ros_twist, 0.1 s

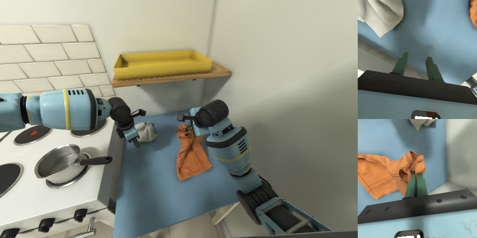R 561 -75 1002, 53 25 -81, 80 18 58, 3. L 537 189 941, 8 -5 -100, -84 -54 -4, 43. Base. Head -3 40. Camera 154 -4 1401, 76 -4 -64, -5 -100 0

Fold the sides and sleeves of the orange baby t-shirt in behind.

right_twist: {linear: {x: 0.040, y: 0.017, z: -0.075}, angular: {x: -0.08, y: 0.16, z: 0.03}}
right_gripper: {position: 0.001}
left_twist: {linear: {x: 0.000, y: 0.000, z: 0.000}, angular: {x: 0.00, y: 0.00, z: 0.00}}
left_gripper: {position: 0.043}
cmd_vel: {linear: {x: 0.000, y: 0.000}, angular: {z: 0.00}}
head: {pan: 0.00, tilt: 0.00}
